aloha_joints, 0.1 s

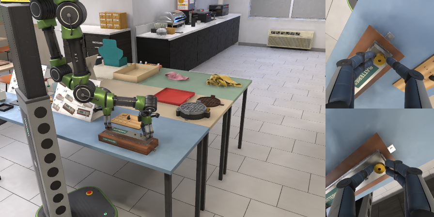R joints 32 -4 86 36 -98 65, 382 -335 90, 1 -1 -100, -13 -99 1, 26, tips 0 -23 146, 12 20 146, -12 20 146. L joints -67 3 78 -33 -104 -56, 270 -78 88, 1 0 -100, 53 85 0, 29, tips 0 24 145, 12 -22 147, -12 -22 147. Torso joints 817. Base. Camera -406 -1579 902, 54 74 -40, 80 -60 -2
[-1.172, 0.049, 1.354, -0.575, -1.807, -0.970, 0.23, 0.000, 0.024, 0.145, 0.012, -0.022, 0.147, -0.012, -0.022, 0.147, 0.557, -0.074, 1.497, 0.629, -1.715, 1.138, 0.21, 0.000, -0.023, 0.146, 0.012, 0.020, 0.146, -0.012, 0.020, 0.146, 0.817, 0.000, 0.000, 0.000]

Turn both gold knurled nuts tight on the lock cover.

[-1.150, 0.076, 1.323, -0.506, -1.892, -0.824, 0.15, 0.000, 0.019, 0.145, 0.012, -0.016, 0.147, -0.012, -0.017, 0.146, 0.537, -0.041, 1.463, 0.576, -1.813, 1.008, 0.17, 0.000, -0.022, 0.146, 0.012, 0.020, 0.147, -0.012, 0.019, 0.146, 0.817, 0.000, 0.000, 0.000]
